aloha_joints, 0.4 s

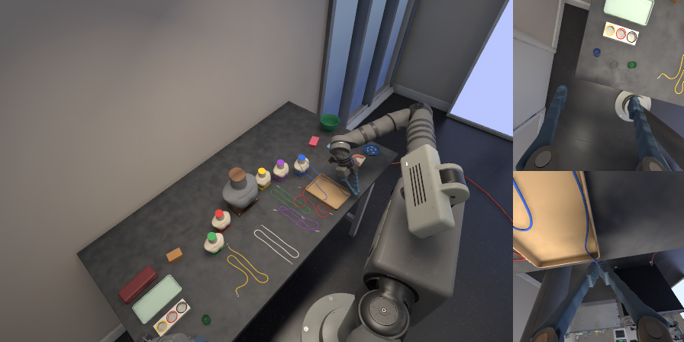R joints 92 85 -111 129 -114 109 -158, 231 -368 891, -45 12 -88, -26 -97 0, 0. L joints 81 87 -65 102 131 -118 46, 451 544 1068, 17 -2 -98, -15 -99 0, 124. Camera 158 538 1999, 37 -55 -75, -87 -49 -7
[1.412, 1.512, -1.132, 1.776, 2.290, -2.057, 0.802, 1.00, 1.597, 1.490, -1.945, 2.254, -1.981, 1.896, -2.754, 0.00]

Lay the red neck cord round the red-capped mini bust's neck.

[1.412, 1.512, -1.132, 1.776, 2.290, -2.057, 0.802, 1.00, 1.603, 1.493, -1.940, 2.257, -1.981, 1.908, -2.758, 0.18]
